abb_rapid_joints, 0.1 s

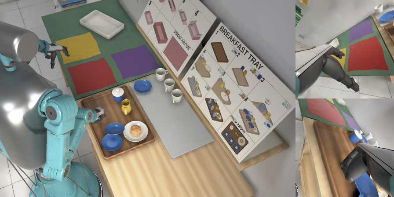R joints -23 3 -20 126 -16 -62 14, 302 -133 19, 0 0 -100, 100 9 0, 0, tips 21 44 81, 17 48 124, 6 44 74. L joints 16 21 -13 136 13 -105 24, 413 218 201, 0 0 -100, -100 0 0, 96, tips 15 12 123, 21 -106 124, 4 -106 125. Torso joints 361. Base. Camera -337 -915 1392, 52 37 -77, 57 -82 -1
T_ROB_R: MoveAbsJ [-23.0,2.5,-19.7,125.8,-15.9,-62.3,14.2], vmax, fine, tool0;
T_ROB_R: g_MoveTo 0.0;
T_ROB_R: Set_thumb [21.5,44.3,80.7];
T_ROB_R: Set_index [17.2,47.7,124.4];
T_ROB_R: Set_middle [6.1,43.6,74.2];
T_ROB_L: MoveAbsJ [15.9,20.7,-12.6,136.1,12.8,-105.1,24.2], vmax, fine, tool0;
T_ROB_L: g_MoveTo 96.0;
T_ROB_L: Set_thumb [15.1,12.0,123.1];
T_ROB_L: Set_index [21.2,-105.7,124.2];
T_ROB_L: Set_middle [4.1,-106.2,125.3];
Set_torso [361.2];
Set_base [0.0,0.0,0.0];

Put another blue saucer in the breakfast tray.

T_ROB_R: MoveAbsJ [-22.6,3.6,-20.4,126.2,-15.8,-63.2,15.3], vmax, fine, tool0;
T_ROB_R: Set_thumb [20.8,44.0,81.1];
T_ROB_R: Set_index [16.3,53.3,126.3];
T_ROB_R: Set_middle [5.7,43.9,73.9];
T_ROB_L: MoveAbsJ [16.0,20.6,-12.7,136.1,12.7,-105.2,24.2], vmax, fine, tool0;
